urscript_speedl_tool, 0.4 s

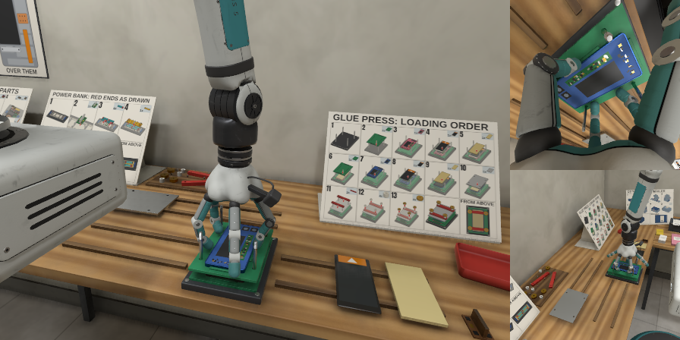R -29 302 488, 0 100 0, -98 0 22, 77, tips 0 -46 147, 113 -36 129, 27 37 146, -27 37 146, -113 -37 129. Base. Camera 361, 1 32 95, 100 -4 0

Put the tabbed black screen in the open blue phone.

speedl(in_tool([-0.001, -0.039, -0.080, 0.00, 0.00, 0.00]), a=5)
rq_move(121)
set_thumb([0.000, -0.010, 0.000])
set_index([0.000, 0.000, 0.000])
set_middle([0.000, 0.005, -0.002])
set_ring([-0.005, 0.005, 0.000])
set_little([0.000, 0.000, 0.000])
set_base([0.000, 0.000, 0.000])
